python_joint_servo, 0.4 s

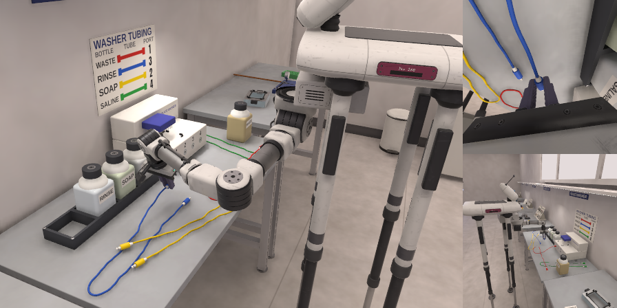R joints -78 79 91 112 -101 -84 69, 647 74 74, -9 -39 -91, 98 -22 0, 15. Torso joints 655. Base. Camera 157 1217 823, 20 -87 -45, -97 -25 4
arm.servo_j([-1.355, 1.376, 1.590, 1.961, -1.768, -1.468, 1.199])
arm.gripper.move(0.015)
torso.move(0.655)
base.move(0.000, 0.000, 0.000)

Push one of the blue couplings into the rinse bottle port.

arm.servo_j([-1.272, 1.517, 1.520, 1.964, -1.729, -1.588, 1.305])
arm.gripper.move(0.000)
